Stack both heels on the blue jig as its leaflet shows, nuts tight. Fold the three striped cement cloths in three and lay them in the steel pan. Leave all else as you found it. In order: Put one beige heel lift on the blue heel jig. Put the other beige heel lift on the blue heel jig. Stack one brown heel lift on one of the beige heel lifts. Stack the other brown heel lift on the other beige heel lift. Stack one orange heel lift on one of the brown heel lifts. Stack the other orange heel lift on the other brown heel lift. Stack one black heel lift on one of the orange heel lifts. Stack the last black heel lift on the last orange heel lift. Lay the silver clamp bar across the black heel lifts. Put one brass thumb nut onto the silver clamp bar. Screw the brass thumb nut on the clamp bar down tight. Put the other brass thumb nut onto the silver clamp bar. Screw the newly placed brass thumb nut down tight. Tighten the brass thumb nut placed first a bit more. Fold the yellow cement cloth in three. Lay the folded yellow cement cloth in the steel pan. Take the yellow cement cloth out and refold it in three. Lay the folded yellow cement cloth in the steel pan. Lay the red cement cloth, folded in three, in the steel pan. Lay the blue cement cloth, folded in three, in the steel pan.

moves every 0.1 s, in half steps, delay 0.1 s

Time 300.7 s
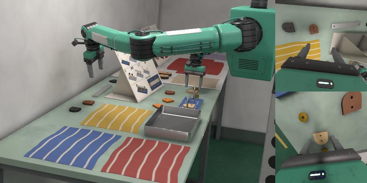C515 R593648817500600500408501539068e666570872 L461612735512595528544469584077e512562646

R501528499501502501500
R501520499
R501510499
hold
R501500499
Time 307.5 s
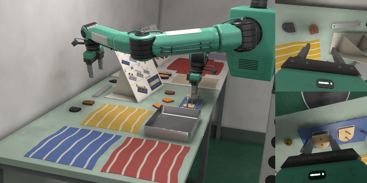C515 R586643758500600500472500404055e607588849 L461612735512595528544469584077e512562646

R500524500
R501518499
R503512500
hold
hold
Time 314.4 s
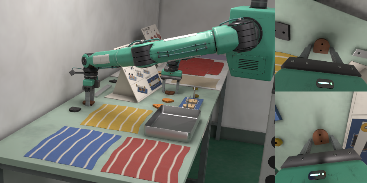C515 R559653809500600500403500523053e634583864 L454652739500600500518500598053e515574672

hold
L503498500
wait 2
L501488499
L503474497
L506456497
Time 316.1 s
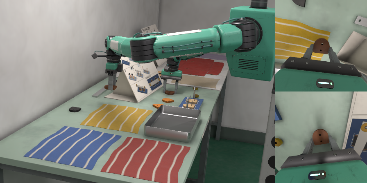C515 R559653809500600500403500523052e634583864 L485627729499600500518500598052e514562639

L605492503500502497500
L606498507500504497500
L606500510
L606498510500502500500
L605498508500504500500
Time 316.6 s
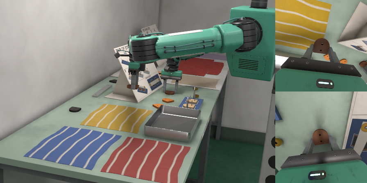C515 R559653809500600500403500523052e634583864 L510626730500600500520500598052e514563637

L605498508
L605498508499504499500
L605498508
L605498508501504499500
L605498508
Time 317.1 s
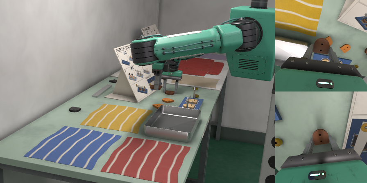C515 R559653809500600500403500523052e634583864 L540626733500600500524500597052e514567645

L605498508500504500500e496512554
L605498508
L603498507499504499500
L594504506
L578510505
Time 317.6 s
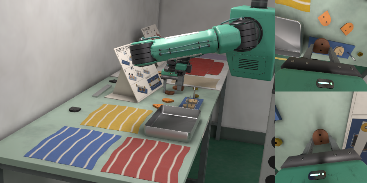C515 R559653809500600500403500523052e634583864 L568625735500600500527500596052e514572662

L555520503
L533528501501502499500
L513534498
L503534497
L501528499
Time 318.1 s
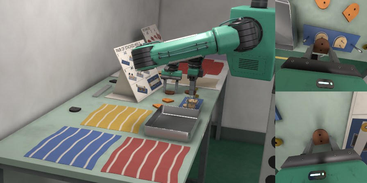C515 R559653809500600500403500523052e634583864 L578633736500600500528500596052e516579667

L501518499
hold
hold
hold
L500500497
L500502497
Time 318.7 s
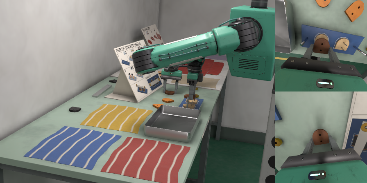C515 R559653809500600500403500523052e634583864 L578636736501600500528499596052e516580666

L501504499500500503500
L501506499500502503500
L501508499
L500508497
L500510497
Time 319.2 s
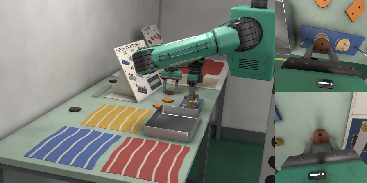C515 R559653809500600500403500523052e634583864 L578638736499600500528500596052e517581667

L501514499
L501516499
L501518499
L500520497
L500520497
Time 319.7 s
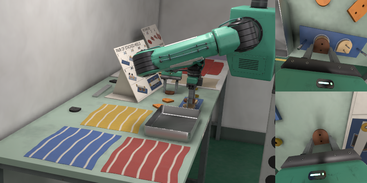C515 R559653809500600500403500523052e634583864 L578642736499600500528500596052e517583666

L501516499
L501510499
L501504499
hold
hold
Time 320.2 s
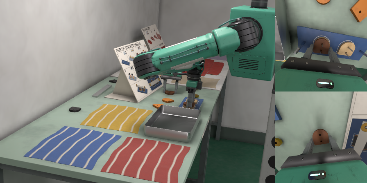C515 R559653809500600500403500523052e634583864 L578646736499600500528500596052e518585666

L501498499499500501510
hold
hold
L500500497
hold
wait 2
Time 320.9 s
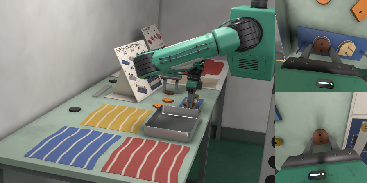C515 R559653809500600500403500523052e634583864 L577646736499600500528501596062e518584666

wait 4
R501492499 L501490496
R501484499 L501478496
R501470499 L500460497
R501460496 L499444499
R503452494500504500500 L493430496
R505448494500508500500 L483426492501496499500
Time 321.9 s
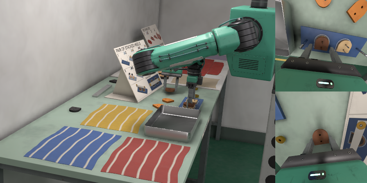C515 R559647809499600500403499524052e634580865 L577636736499600500529501596062e516578667

R510442490500514500500 L461440485501488499500
R514438485501522499500 L441460480500480500500
R516438483500526497500 L420480477500474500500
R519444480499530499500 L405494476500470500500
R520458473500532500500 L399502476500468500500
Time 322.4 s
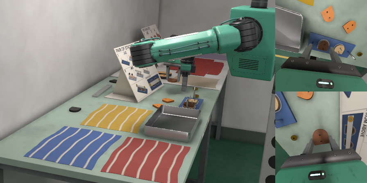C515 R562633807500600500408500538052e634577867 L565625732499600500516500599062e513571655

R520474464500534500500 L400502474500468500500
R520488458500534500500 L400502474500466500500
R521496454500536500500 L400502474500466500503
R523500453500536500500 L399502476500466500500
R523500453499536499500 L400502477501468501500
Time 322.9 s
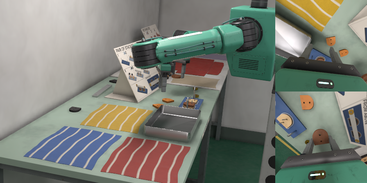C515 R568627797500600500427499568052e631579865 L535626725501600500482500598065e516567633

R521500454499536499500 L402502476500468503500
R521498454500538500500e474514487 L402502476499466501500
R523498453500538500500 L399500476500466500500
R523500453500536500500 L402500476500468500500e501488490
R524500454501536499500 L402502476501468501500
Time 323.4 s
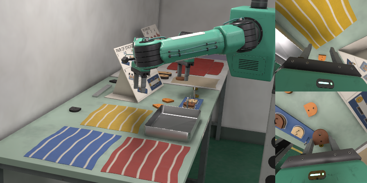C515 R573627786500600500452500587052e626582862 L510627720501600500455500589065e517566628

R523498456501536499500 L402502476501466501500
R521498454500536500500e470514480 L402502476499466501500
R521500454500538500500e466500484 L400500477499468501500
R523500453500538500500e464502483 L400500477501468501500
R523498453499538499500e466504481 L402502479501468501500
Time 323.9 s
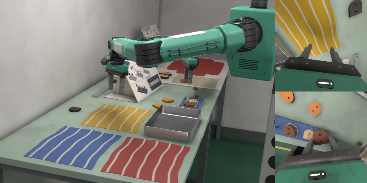C515 R579627773500600501487499599052e616587855 L480628713501600500428501570065e517564628

R523498453499538499500e463498478 L403510483500468503500
R523500456500536500500e458490480 L406520488499468501500
R522504460500532500500e461490480 L408532495499468501500
R519508466500528500500e473504480 L411540501499468501500
R514520477500520500500e491518483 L418542505500472503500
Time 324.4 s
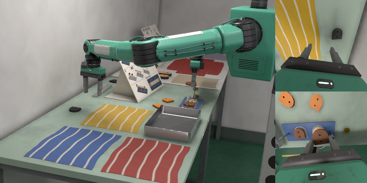C515 R584628761500600501520499598052e606586850 L454633710501600500411501545065e514567642

R510532487500512500500e504522490 L428540506500476503500
R505536494 L448530506500482503500
R501536499 L468518505500488503500
R503528500 L487508502
R503516500 L499500501499498501500
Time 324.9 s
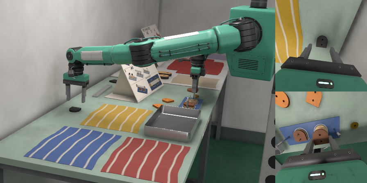C515 R586635758501600500527499596052e607591848 L439642711501600501404501529065e513570656

R503508500
hold
hold
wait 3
L504496501
R501498501
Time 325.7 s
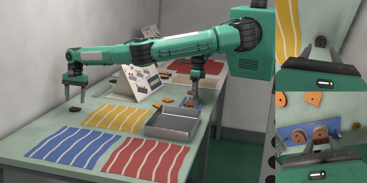C515 R586638758501600500527500596052e608592848 L439642711501600500404501528065e513570657

hold
hold
hold
R503500500
R504502498
R504504498
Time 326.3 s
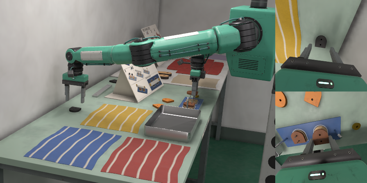C515 R586638758501600500527500596052e609592848 L439642711501600500404501528065e513570657

R504506498500502503500
R503510500
R503514500
R503516500
R503520500
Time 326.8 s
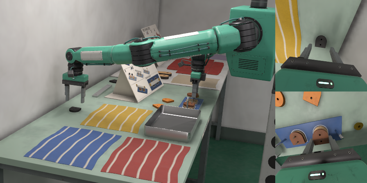C515 R586641758499600500528500596052e610594848 L439642711501600500404501528065e513570657

R503522500
R503520500
R500514500
R500510500
hold
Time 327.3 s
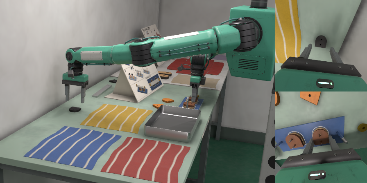C515 R586646758500600500528500596052e612596848 L439642711501600500404501528065e513570657

R503500500
hold
hold
R503500500500500500510
hold
hold
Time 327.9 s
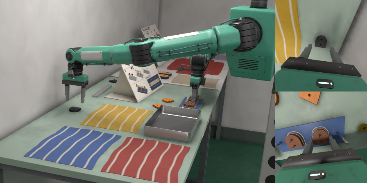C515 R586647758500600500528500596062e612596848 L439642711501600500404501528065e513570657

hold
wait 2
R500488500
R500476500
R501458499
R498442496500498500500
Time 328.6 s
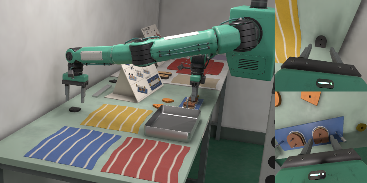C515 R586642758499600500528500596062e610594848 L439642711501600500404501528065e513570657

R489436495500494500500
R477440489500490500503e460464495
R461456483499480499500
R447474477499472499505
R437488473500468500500
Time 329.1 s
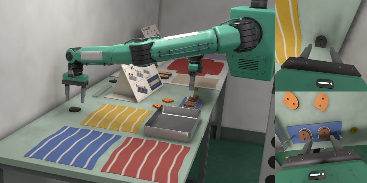C515 R579630756500600500517500599067e602588846 L439642711501600500404501528065e513570657

R434496471500466500500
R434498471499466501500
R433498472499466501500
R434500474499464501500
R436504472499466501503
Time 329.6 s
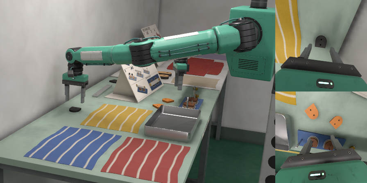C515 R561629748501600500485500599067e590583837 L439642711501600500404501528065e513570657

R434516474499468501500
R436532475499470501500
R440546479500474503500
R449550482500478503500
R461542485499484501500
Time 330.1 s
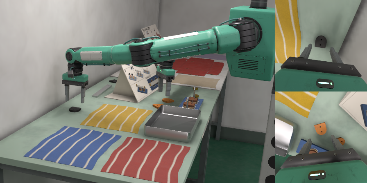C515 R544637741500600500458500591070e582582828 L439642711501600500404501528065e513570657

R477530492500490500500
R489514497
hold
R503498500
hold
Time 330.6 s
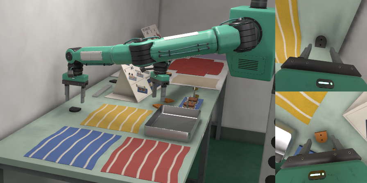C515 R539643739501600500452500588070e580584823 L439642711501600500404501528065e513570657

hold
hold
R504506501499500501494
R506516503499500501492
R506526503
R504532504501498501500
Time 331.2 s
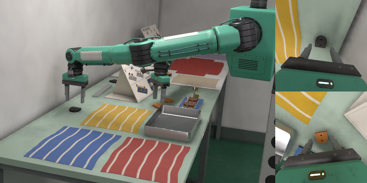C515 R539646739500600499452501588062e581586824 L439642711501600500404501528065e513570657

R504534504
R504528501
R503520500
R503512500
hold
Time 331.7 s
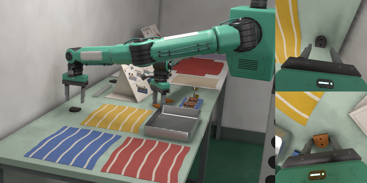C515 R540653740500600500451500587062e582588823 L439642711501600500404501528065e513570657

hold
R501500501500500500472
hold
R503500500
hold
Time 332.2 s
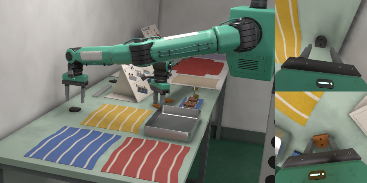C515 R540653740500600500451500587049e582589823 L439642711501600500404501528065e513570657

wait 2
R503488500
R504476501
R504456501499498501500
R504444501499496501500
R508444500500488500500
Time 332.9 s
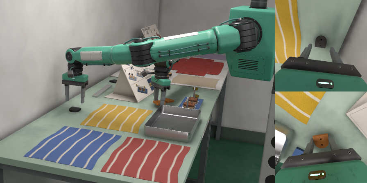C515 R540647740499600500451500587049e582587824 L439642711501600500404501528065e513570657

R514452502501480499500
R518464501500472500500
R523474502500466500500
R523478502500464500500
R524478501500464500500
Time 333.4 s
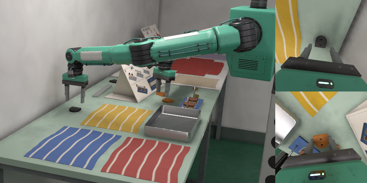C515 R544637740499600500432500573049e580580826 L439642711501600500404501528065e513570657

R524478501500464500500
R524478501500464500500
R524478504500464500500
R524478504500462500500
R524482501500462500500
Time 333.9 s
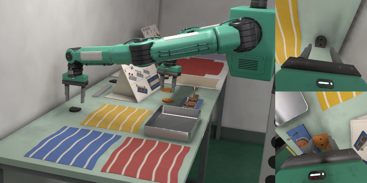C515 R550631741499600500410500543049e580574829 L439642711501600500404501528065e513570657

R524486498500464500500
R524490498500464500500
R523494497500464500500
R523498497500464500500
R524498498500464500500
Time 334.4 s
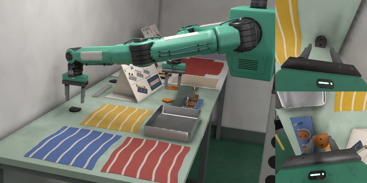C515 R555629740500600500401500513049e580572830 L439642711501600500404501528065e513570657

R524498498500464500500
R524500495500464500500
R524500495500464500500
R523500497500464500500
R523498497500464500500
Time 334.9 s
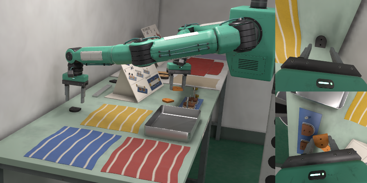C515 R562629739500600500403500476049e580570831 L439642711501600500404501528065e513570657

R525498496500464500500
R525498496500462500500
R523500497500462500500
R523500497500464500500
R524500495499464501500e497488500
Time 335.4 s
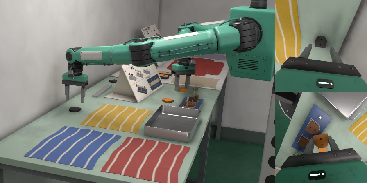C515 R567629738500600500417500444049e579568830 L439642711501600500404501528065e513570657

R524498495499464501500
R525498496500464500500
R524500498500464500500
R523500497500464500500
R523500497500464500500
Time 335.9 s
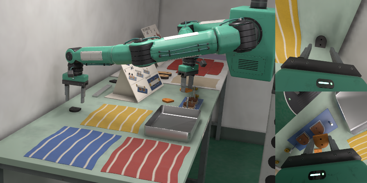C515 R573629737500600499440499420049e578566830 L439642711501600500404501528065e513570657

R524500495500464500500
R523500497500464500500
R523502497500466500500
R518512498500474500500
R514520500500482500500
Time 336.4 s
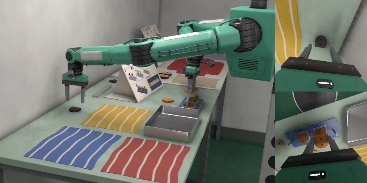C515 R578631736500600499468500405049e577565829 L439642711501600500404501528065e513570657

R508528500500490500500
R503534500
R503528500
R503516500
R501506501
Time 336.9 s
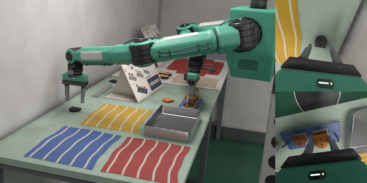C515 R579638735501600499472500404049e578569828 L439642711501600500404501528065e513570657

R501502501
hold
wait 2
R503500503501500501500
R503504503501498501500
R503508503
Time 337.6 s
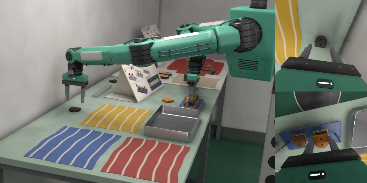C515 R579639736500600500472500404049e578569828 L439642711501600500404501528065e513570657

R501510501
R501514501500500503500
R501516501
R501516501
R501512501
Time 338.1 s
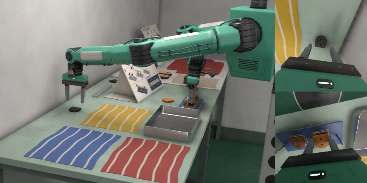C515 R579643736499600500473500404049e578571828 L439642711501600500404501528065e513570657

R503508500
hold
hold
hold
R501498501500500500510
hold
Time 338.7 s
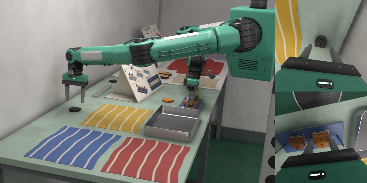C515 R579644736499600500473500404049e578572828 L439642711501600500404501528065e513570657

hold
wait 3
R503490500
R503478500
R500458503500502500500
R496444510500504500504
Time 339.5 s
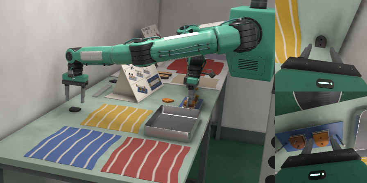C515 R579642736499600500473500404059e578571828 L439642711501600500404501528065e513570657

R486446523500510500500
R473458538500520500503
R462476549499528499500
R453492558499534499500
R451500564500536500500
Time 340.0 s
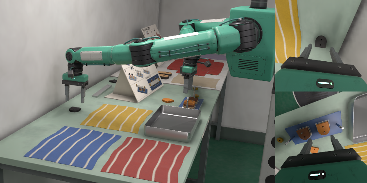C515 R572631745500600500457500410066e584563838 L439642711501600500404501528065e513570657

R451502564500536500500
R454508561500534500500
R455518559500532500503
R462536552500526500500
R467548543500520500500
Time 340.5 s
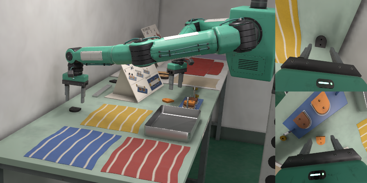C515 R560633759500600500433500426069e592563846 L439642711501600500404501528065e513570657

R478544529501512501500
R488532519501508501500
R496516507
R500504503
Re497496497
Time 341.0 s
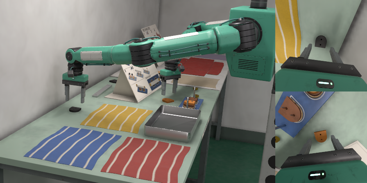C515 R554643767501600500425500434069e595568848 L439642711501600500404501528065e513570657

hold
hold
R503508500500500500495
R504516501499498501493
R504526501
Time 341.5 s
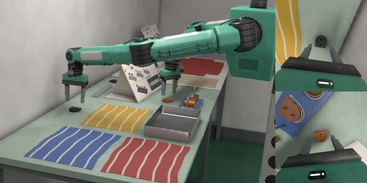C515 R554644767500600500425501434064e595568848 L439642711501600500404501528065e513570657

R503532503
R501532501
R503528500
R503520500
R501512501
